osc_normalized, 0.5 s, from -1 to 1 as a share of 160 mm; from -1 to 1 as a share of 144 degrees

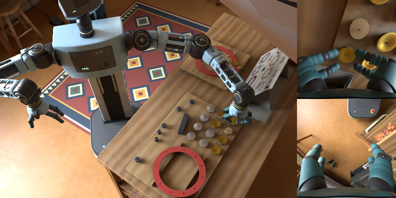R 356 -240 216, 0 0 -100, 0 100 0, 112, tips 19 -66 131, 19 66 131, -19 66 131, -19 -66 131. L 415 633 23, 0 0 -100, -38 -92 0, 30, tips 19 23 109, 19 -23 109, -19 -23 109, -19 23 109. Base. Camera 1079 186 1248, -58 3 -81, 15 99 -7

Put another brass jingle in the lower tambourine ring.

[0.000, 0.000, 0.000, 0.000, 0.000, 0.000, -1.00, 0.000, 0.000, 0.000, 0.000, 0.000, 0.000, 0.000, 0.000, 0.000, 0.000, 0.000, 0.000, 0.000, 0.001, -0.034, 0.000, 0.000, 0.000, 0.45, 0.000, 0.000, 0.000, 0.000, 0.000, 0.000, 0.000, 0.000, 0.000, 0.000, 0.000, 0.000, 0.000, 0.000, 0.000]
